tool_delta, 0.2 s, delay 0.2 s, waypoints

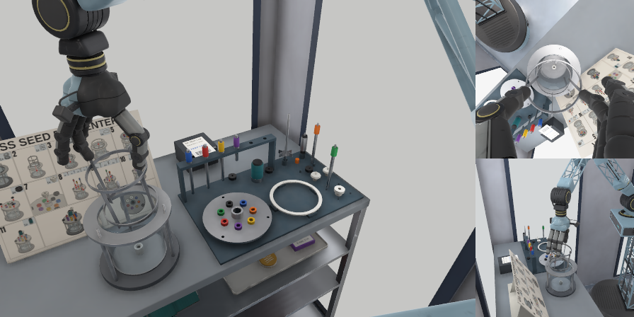R -260 374 542, -1 100 -2, -97 0 26, 93, tips 0 -59 176, 30 95 176, 0 58 178, -30 99 175. Camera 690, -1 58 82, 100 1 0

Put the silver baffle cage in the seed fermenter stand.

R495499516500499502485t500522498i500500500m500467496r500500500
